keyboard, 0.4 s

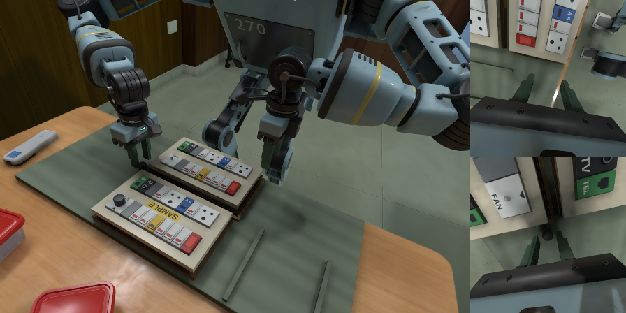R -211 468 546, 0 100 0, -47 0 -88, 33. L 120 375 480, 0 100 0, 47 0 88, 52. Base. Camera 519, 6 62 78, 100 -9 0

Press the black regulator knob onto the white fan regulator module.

R> f10 w1
